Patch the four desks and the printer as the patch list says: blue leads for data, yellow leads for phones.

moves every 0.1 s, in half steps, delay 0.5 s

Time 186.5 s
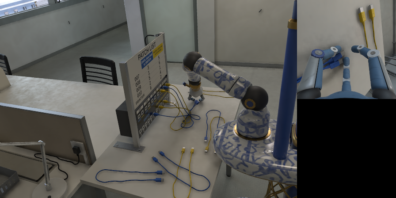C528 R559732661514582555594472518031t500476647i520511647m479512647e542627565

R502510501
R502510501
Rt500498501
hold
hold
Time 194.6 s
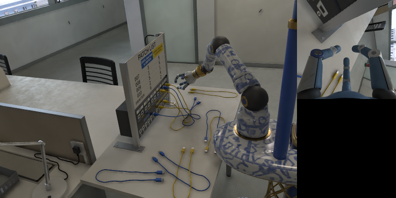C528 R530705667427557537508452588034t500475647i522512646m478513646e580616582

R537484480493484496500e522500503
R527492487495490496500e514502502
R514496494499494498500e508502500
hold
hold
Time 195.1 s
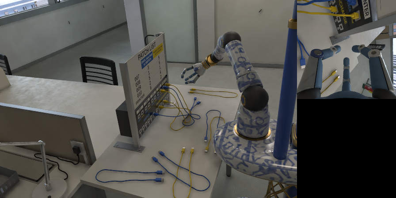C528 R542693656420559508476457587034t500475647i522512646m478513646e593613583

hold
R500500500499512504500
R500502500500524508500
R502502499502538513500
R502502499504550516500
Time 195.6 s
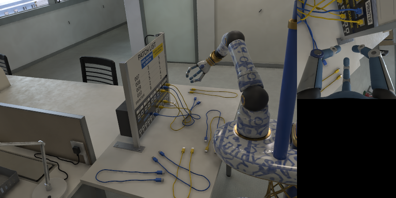C528 R548691653421561499468460586034t500475647i522512646m478513646e597613582

R503504497505560518500
R499506496507566519500
R499506496507568512500
R499506496504568507500
R497506495501568502500
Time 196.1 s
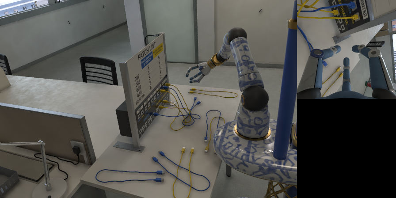C528 R548691653418555517490458590034t500475647i522512646m478513646e598608579

R496504499498570499500
R494502500495570496500
R494502500493570496500
R493500502490570497500
R493502504486568498500e372512445
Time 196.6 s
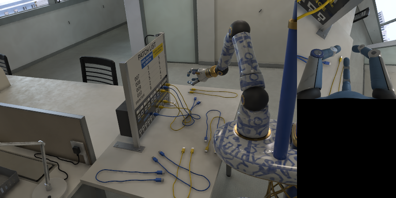C528 R548692654438544565548456576034t500475647i522512646m478513646e598597570

R491504503485560500500
R488504505489550501500
R489504509491544502500e420538474
R490538514489536503500
R495586515486528504500
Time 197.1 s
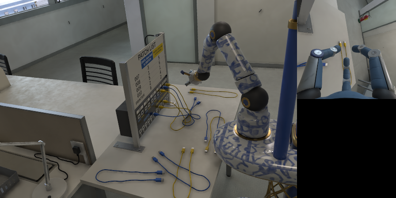C528 R549694654489551585583457537034t500475647i522512646m478513646e574594560

R503606518489516503500
R504600514491506503500
R503580509
R502556507498500501500
R501532504
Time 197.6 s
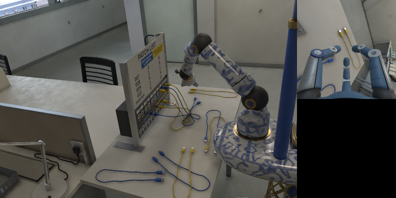C528 R549702656521562575592461506034t500475647i522512646m478513646e551602553

hold
R500500500
hold
R502500501t500501500i499500500
R517510513504498499500t500502499i497499499m503498499
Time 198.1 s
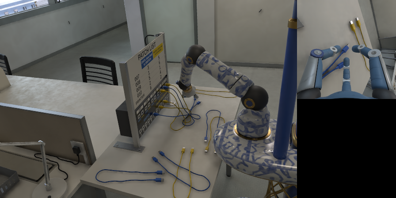C528 R550724658524567570593463503034t500475647i522512646m478513646e546619563

R538524532511494497500t500501500i500500501m500500501
R536534532509494497500t500503499i497498499m503498499
R520536516505498497500t500507498i492495497m508495497
R509528505t500500501i500499500m501500500
R503520503t500498501i502501501
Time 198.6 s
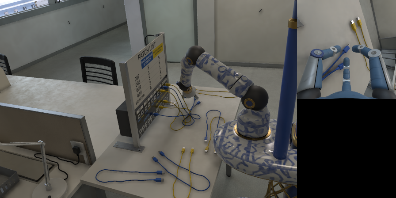C528 R550725659524567571593463503034t500475647i521512646m478513646e545620564

R502512501m494502503
Rm492501503
R501508498t500497501m492500502
Rt500495502m494499501
Rt500497502i499500500m497498501
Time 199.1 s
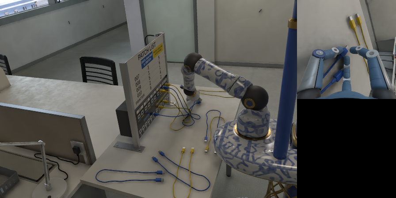C528 R556733665523562575592461504023t500479646i517509645m486511645e543630567

R501508498t500504501i494497500m504495500
Rt500509501i490494500m508493500
R501510498t500504499i492495497m507494497
Rt500512494i482490489m517488489
Rt500518488i476486481m525482479
R501506498m524482481
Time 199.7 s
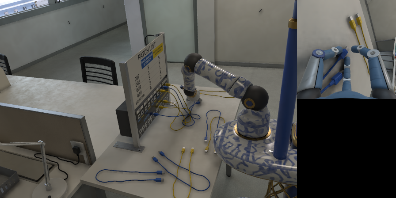C528 R556733665523561575592461504027t500480646i520511646m482513647e543630568

Ri486491490m523481482
Ri487493492
Ri488494493m522481481
hold
R500508500
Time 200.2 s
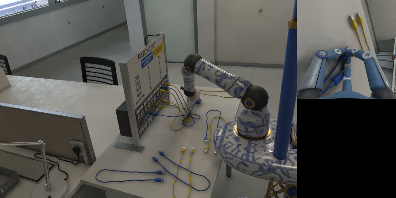C528 R556734665523562575592461504006t500488644i505503640m490510645e543631568

Ri489493494m522480481
hold
hold
R498502499t500518489i488495493m522479480
R498494499
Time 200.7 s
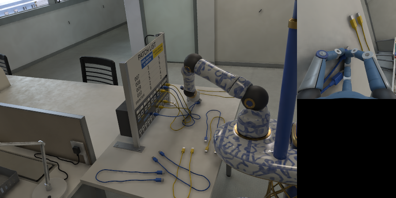C528 R556734664523561575592461503005t500487644i504502639m490510645e543631568

R500478500
R501464498t500516491i491497496m519479483
R501458498t500512494i497500500m514482487e499472483
R500464500e498478485
R500478500m515482487e498488491
Rm514482487
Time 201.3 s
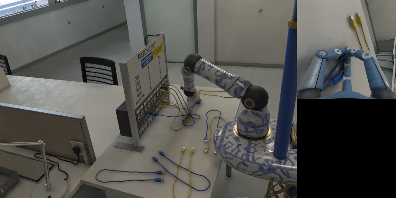C528 R556733664523562575592461504005t500487644i504501640m489510645e543629567

hold
R500500500
hold
Rt499514492i499499499m515482487
hold
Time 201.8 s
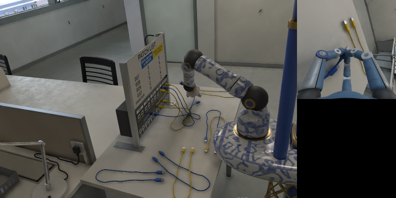C528 R556725664523562575592461504006t500486645i503502641m489509646e543624564

R500492500
R499478498
R496458493500498500500t499514492i499500500m515481486
R494436484500496500500
R489430467500488500500t499515491i500500501
R479450439500476500500t499517490i498498499m517480484e542420471
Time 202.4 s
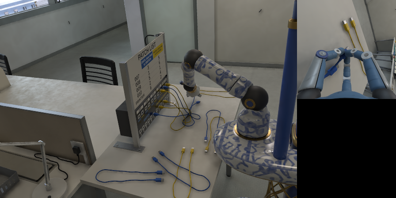C528 R556725664523562575592461504006t500486645i504502641m488508646e543624564

R466470419501464498500t499519488i495496496m520478481
R457484408500458500500t499521487i492495494m522477479
R451494400498452499500t499521487
R449498397498450499500t499520487i493496495m522477478
R451498398496450501500t499520488i494496496
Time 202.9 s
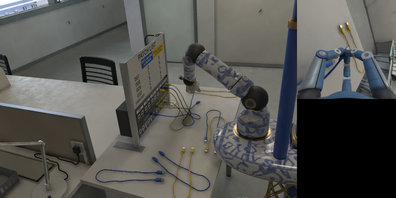C528 R555712660520562576592461508006t500486645i504502641m489508645e545613558

R449498397492450500500
R449498397490450497500t499519488i495496497
R449500397489450495500
R449500397489448495500
R451498400488448492500t499520487i496497497m522476478
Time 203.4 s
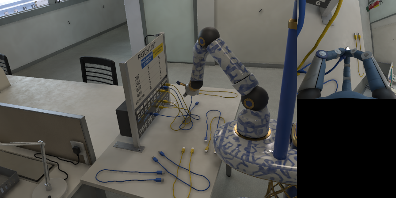C528 R542708635489562578581460543005t500487644i503502640m489508645e560596553

R449498399488450492500
R449498399490450493500t499520488i496497498
R445500404493450494500
R429510422499454502500
R414520447503464509500t499520488i497497498
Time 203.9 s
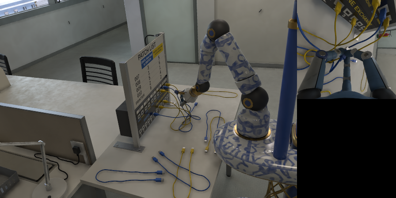C528 R528707607459568561552463577005t500486644i503501640m489508645e569587548

R411528484506478514500t499520487m521476478
R421528514509490519500t499520487
R438526525508498521500t499520487
R454522522509500519500t499520488i498498499
R468514515509500517500t499520488
